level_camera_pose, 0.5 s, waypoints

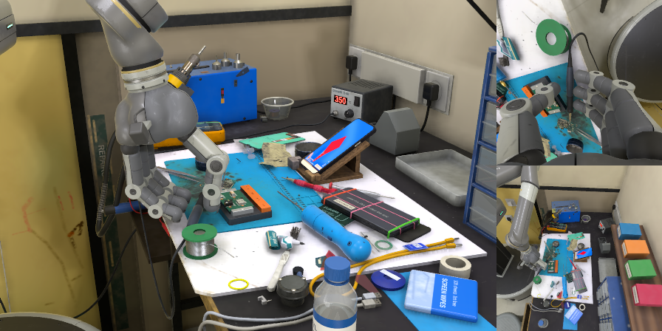R -105 350 731, 18 98 -2, -98 19 11, 23, tips 0 -47 175, 30 0 170, 0 -1 170, -30 0 170. Base. Camera 381, -1 37 93, 100 1 0
R474588433518598498402519511023t500500500i500500500m500500500r500500500 B500500500

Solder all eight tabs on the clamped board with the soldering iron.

R474591433519598498403519511023
